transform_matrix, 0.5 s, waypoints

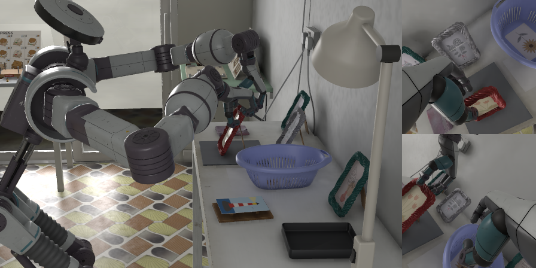R 684 -220 207, 31 11 -94, 90 29 33, 25, tips 24 27 133, 25 90 135, 8 54 93. L 753 -7 188, -48 10 -87, -85 18 49, 40, tips 22 -28 153, 30 -89 155, 6 -88 155. Base. Camera 27 -1961 827, 26 90 -34, 96 -27 0
right matrix: -0.313 0.897 0.311 0.684 0.950 0.295 0.106 -0.220 0.003 0.329 -0.944 0.207; gripper: 0.025; thumb: 0.024 0.027 0.133; index: 0.025 0.090 0.135; middle: 0.008 0.054 0.093
left matrix: -0.205 -0.854 -0.479 0.753 -0.979 0.178 0.101 -0.007 -0.001 0.489 -0.872 0.188; gripper: 0.040; thumb: 0.022 -0.028 0.153; index: 0.030 -0.089 0.155; middle: 0.006 -0.088 0.155
base: 0.000 0.000 0.000

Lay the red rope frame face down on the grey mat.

right matrix: -0.321 0.892 0.317 0.684 0.947 0.304 0.104 -0.221 -0.003 0.334 -0.943 0.208
left matrix: -0.204 -0.852 -0.481 0.748 -0.979 0.178 0.099 -0.006 0.001 0.492 -0.871 0.180; gripper: 0.039; thumb: 0.022 -0.028 0.154; index: 0.030 -0.088 0.154; middle: 0.006 -0.088 0.154
